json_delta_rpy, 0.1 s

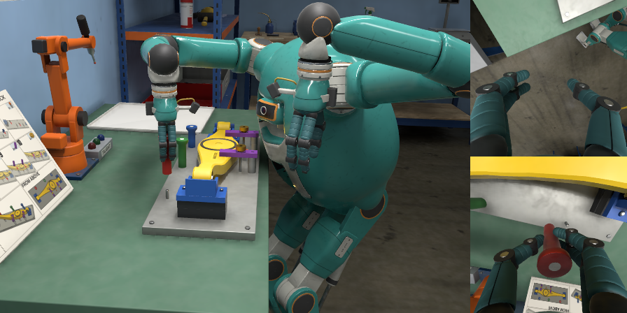R 465 73 924, -2 -2 -100, 15 99 -2, 13, tips 0 -14 145, 12 15 146, -12 17 147. L 297 464 1033, 0 -1 -100, -76 -65 1, 59, tips 0 39 145, 12 -38 147, -12 -38 147. Base. Camera 727 1178 1330, -35 -87 -34, -93 37 3

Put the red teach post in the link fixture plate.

{"right": {"position": {"x": 2.8, "y": 10.1, "z": -4.6}, "rotation": {"roll": 0.0, "pitch": 0.1, "yaw": -0.3}, "grip": 0.00}, "left": {"grip": 0.48}}
